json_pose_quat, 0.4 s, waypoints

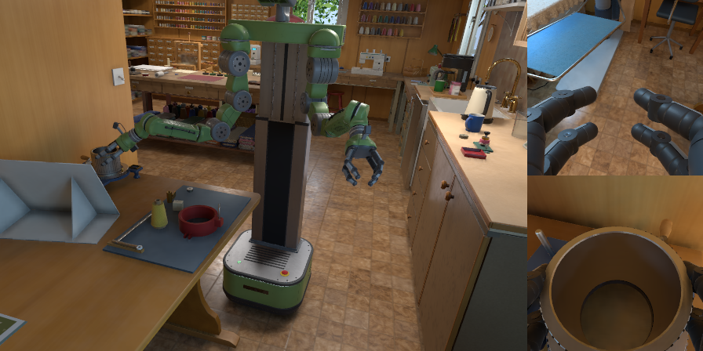R 447 -638 128, 28 -77 -58, -94 -34 0, 105, tips 18 -60 147, 18 61 147, -18 61 147, -18 -59 147. L 609 441 282, 78 24 -57, 30 -95 0, 32, tips 18 24 147, 18 -24 147, -18 -24 146, -18 24 147. Base. Camera 1640 449 706, -88 -27 -40, -32 95 5
{"right": {"position": [0.447, -0.638, 0.128], "rotation": [0.264, 0.729, -0.508, 0.375], "gripper": 0.105, "thumb": [0.018, -0.060, 0.147], "index": [0.018, 0.061, 0.147], "middle": [-0.018, 0.061, 0.147], "ring": [-0.018, -0.059, 0.147]}, "left": {"position": [0.609, 0.441, 0.282], "rotation": [0.068, -0.877, -0.134, -0.457], "gripper": 0.032, "thumb": [0.018, 0.024, 0.147], "index": [0.018, -0.024, 0.147], "middle": [-0.018, -0.024, 0.146], "ring": [-0.018, 0.024, 0.147]}, "base": [0.000, 0.000, 0.000]}

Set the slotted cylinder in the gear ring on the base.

{"right": {"position": [0.447, -0.637, 0.129], "rotation": [0.264, 0.729, -0.505, 0.378], "gripper": 0.113, "thumb": [0.019, -0.065, 0.147], "index": [0.018, 0.066, 0.147], "middle": [-0.018, 0.066, 0.147], "ring": [-0.018, -0.065, 0.147]}, "left": {"rotation": [0.069, -0.876, -0.138, -0.457], "index": [0.018, -0.025, 0.146]}}
